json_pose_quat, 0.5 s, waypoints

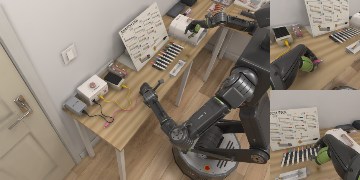R 464 -224 185, 29 53 -80, 88 -48 0, 17, tips 15 25 125, 15 70 126, 6 43 74, -10 40 66, -21 39 60. L 459 187 17, -13 -59 -80, -98 20 1, 0, tips 15 -36 124, 17 -58 126, 6 -44 65, -10 -41 58, -22 -40 52. Base. Camera 64 928 1119, 35 -49 -80, -81 -59 1
{"right": {"position": [0.464, -0.224, 0.185], "rotation": [0.163, -0.815, -0.483, -0.275], "gripper": 0.017, "thumb": [0.015, 0.025, 0.125], "index": [0.015, 0.070, 0.126], "middle": [0.006, 0.043, 0.074], "ring": [-0.010, 0.040, 0.066], "little": [-0.021, 0.039, 0.060]}, "left": {"position": [0.459, 0.187, 0.017], "rotation": [0.251, 0.600, -0.734, 0.195], "gripper": 0.000, "thumb": [0.015, -0.036, 0.124], "index": [0.017, -0.058, 0.126], "middle": [0.006, -0.044, 0.065], "ring": [-0.010, -0.041, 0.058], "little": [-0.022, -0.040, 0.052]}, "base": [0.000, 0.000, 0.000]}

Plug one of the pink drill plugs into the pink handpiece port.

{"right": {"position": [0.463, -0.223, 0.185], "rotation": [0.162, -0.815, -0.482, -0.276], "index": [0.015, 0.069, 0.126], "little": [-0.021, 0.039, 0.059]}, "left": {"position": [0.424, 0.152, 0.034], "rotation": [0.252, 0.598, -0.736, 0.194], "thumb": [0.016, -0.045, 0.122], "index": [0.017, -0.049, 0.123], "middle": [0.007, -0.045, 0.063], "ring": [-0.010, -0.042, 0.056], "little": [-0.021, -0.041, 0.051]}}
